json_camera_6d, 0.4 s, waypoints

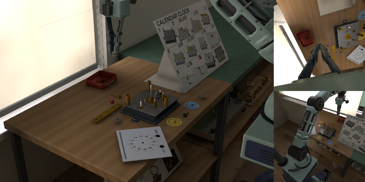R -84 -162 1363, -4 91 42, 82 27 -51, 12. Base. Camera 671, 0 -89 -46
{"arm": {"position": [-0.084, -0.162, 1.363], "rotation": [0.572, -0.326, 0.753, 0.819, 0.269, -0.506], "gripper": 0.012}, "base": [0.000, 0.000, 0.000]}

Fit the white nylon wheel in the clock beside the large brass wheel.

{"arm": {"position": [0.001, -0.105, 1.251], "rotation": [0.578, -0.320, 0.751, 0.815, 0.271, -0.512], "gripper": 0.000}, "base": [0.000, 0.000, 0.000]}
